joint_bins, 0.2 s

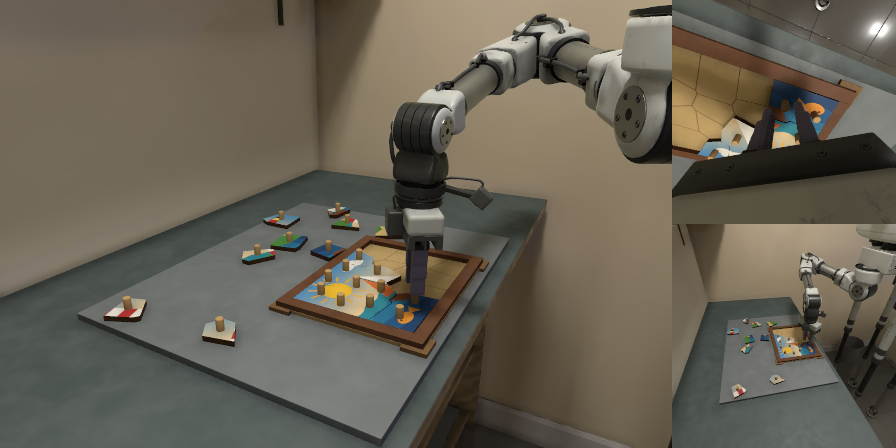R joints 62 101 -100 145 88 -75 50, 519 42 61, 0 0 -100, -53 85 0, 28. Torso joints 633. Base. Camera 294 650 390, 48 -81 -35, -86 -50 -1

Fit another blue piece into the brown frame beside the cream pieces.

139 129 133 119 136 126 108 65 128 128 128 128
